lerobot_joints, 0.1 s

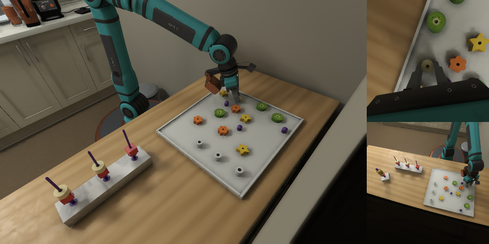R joints -26 -5 119 6 47 162, 583 272 26, 26 22 -94, 64 -77 0, 30. Camera 974 -306 540, -58 42 -70, 63 77 -6
{"j1.pos": -25.7, "j2.pos": -5.1, "j3.pos": 118.7, "j4.pos": 6.3, "j5.pos": 47.0, "j6.pos": 162.2, "grip.pos": 27}

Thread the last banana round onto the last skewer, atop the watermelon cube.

{"j1.pos": -24.9, "j2.pos": -5.9, "j3.pos": 118.1, "j4.pos": 6.5, "j5.pos": 48.7, "j6.pos": 161.4, "grip.pos": 25}
